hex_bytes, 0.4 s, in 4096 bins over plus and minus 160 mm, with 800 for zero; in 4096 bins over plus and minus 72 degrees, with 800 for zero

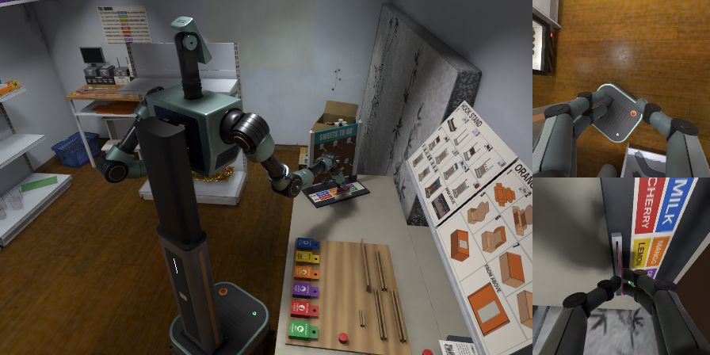R 357 1005 1419, 39 88 26, -39 -10 92, 0, tips 0 -7 145, 12 6 146, -12 7 146. L -494 1007 1332, -32 93 -18, 10 22 97, 39, tips 0 29 146, 12 -28 146, -12 -28 147. Base. Camera 1878, -2 55 84, 100 3 0

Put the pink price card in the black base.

80B7FC8567FF7F17EDFFF800800800800800800800800800800800800800800800AF8800800800800800800800800800800800800
